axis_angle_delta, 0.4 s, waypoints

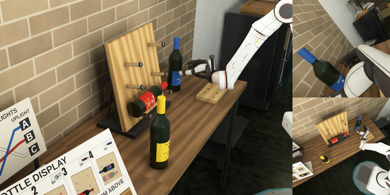R 560 -484 144, 80 -54 -27, -56 -83 0, 104, tips 21 4 176, 30 129 178, 5 129 178, -18 130 173, -39 132 153. Base. Camera 930 1244 897, -8 -88 -47, -100 8 2

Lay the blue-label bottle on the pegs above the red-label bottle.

position: 3.2 -3.6 -1.5; gripper: 8.7; thumb: 0.0 1.1 0.0; index: 0.0 -1.0 0.0; middle: 0.0 -1.0 0.0; ring: 0.0 -1.0 0.0; little: 0.0 -0.8 0.2
